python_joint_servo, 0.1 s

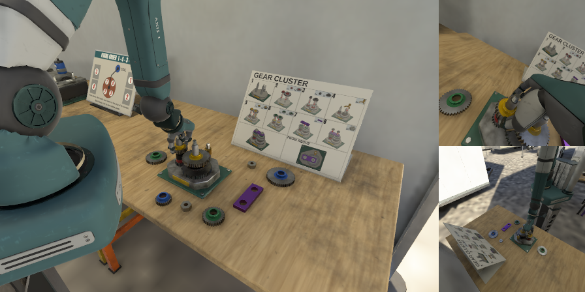R joints -45 41 138 -39 25, 340 320 105, -12 25 -96, 91 42 0, 27, tips 14 18 124, 16 75 125, 6 45 62. Torso joints 763. Base. Camera 174 -351 529, 35 77 -53, 90 -43 -2
arm.servo_j([-0.785, 0.724, 2.408, -0.682, 0.445])
arm.gripper.move(0.027)
arm.move_thumb(0.014, 0.018, 0.124)
arm.move_index(0.016, 0.075, 0.125)
arm.move_middle(0.006, 0.045, 0.062)
torso.move(0.763)
base.move(0.000, 0.000, 0.000)

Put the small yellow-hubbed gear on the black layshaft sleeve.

arm.servo_j([-0.784, 0.766, 2.392, -0.711, 0.445])
arm.gripper.move(0.012)
arm.move_thumb(0.017, 0.038, 0.120)
arm.move_index(0.017, 0.057, 0.122)
